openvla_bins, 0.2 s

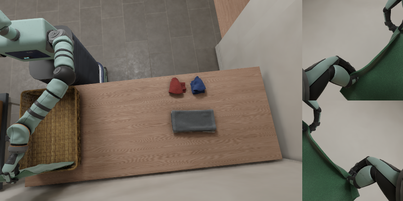R -765 342 690, 19 84 52, 16 49 -86, 0, tips 13 36 102, 17 48 105, 4 49 105. L -570 325 692, -5 86 52, 7 -51 86, 0, tips 15 -37 102, 17 -48 104, 4 -49 104. Base. Camera 1186, -1 -20 -98

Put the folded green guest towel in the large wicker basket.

129 132 131 128 128 128 0 128 128 128 128 128 128 128 128 128 128 132 130 128 128 128 0 128 128 128 128 128 128 128 128 128 128 128 128
